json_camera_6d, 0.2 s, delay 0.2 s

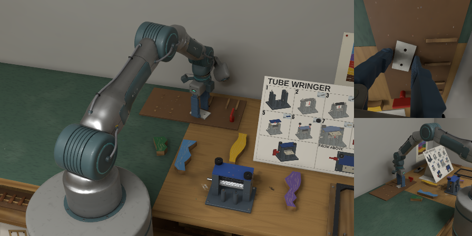R 106 -43 2014, 8 75 66, 56 -58 59, 47. Base. Camera 1238, -3 -79 -62
{"arm": {"position": [0.106, -0.043, 2.014], "rotation": [-0.823, -0.326, 0.465, 0.563, -0.578, 0.591], "gripper": 0.047}, "base": [0.000, 0.000, 0.000]}

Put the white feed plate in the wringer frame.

{"arm": {"position": [0.099, -0.030, 2.008], "rotation": [-0.899, -0.243, 0.364, 0.433, -0.619, 0.656], "gripper": 0.047}, "base": [0.000, 0.000, 0.000]}
